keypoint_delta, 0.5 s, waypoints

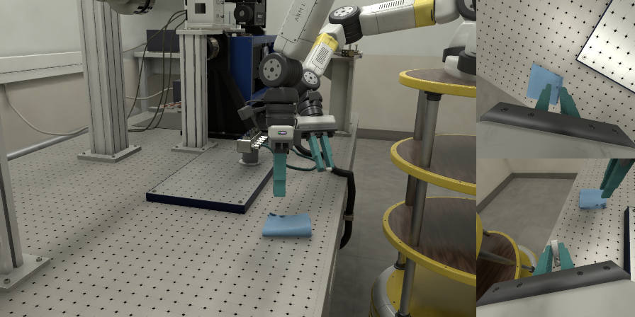R 234 348 1081, 16 72 -68, -97 0 -22, 17. L 95 345 893, 0 98 -20, 2 20 98, 22. Camera 395, 0 29 96, 100 -1 0

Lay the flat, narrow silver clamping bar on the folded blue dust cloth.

R500500500483500495516500503 L505485470500496553498513542
